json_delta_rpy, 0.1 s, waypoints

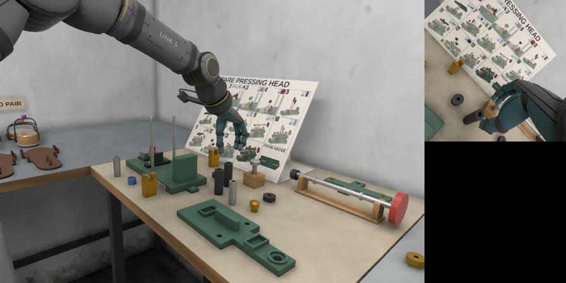R 644 137 922, 0 0 -100, 100 0 0, 42, tips 13 12 105, 18 67 105, 4 67 105. Base. Camera 164 -355 1117, 63 73 -25, 76 -65 3

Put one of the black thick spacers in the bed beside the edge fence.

{"arm": {"position": {"x": 0.0, "y": 0.0, "z": -30.0}, "rotation": {"roll": 0.3, "pitch": 0.1, "yaw": -0.1}, "thumb": {"thumb_x": 0.5, "thumb_y": 0.1, "thumb_z": -0.4}, "index": {"index_x": 0.0, "index_y": 0.2, "index_z": 0.0}, "middle": {"middle_x": 0.0, "middle_y": 0.4, "middle_z": -0.1}}, "base": {"forward": -0.4, "left": -0.6, "turn_left": 0.0}}
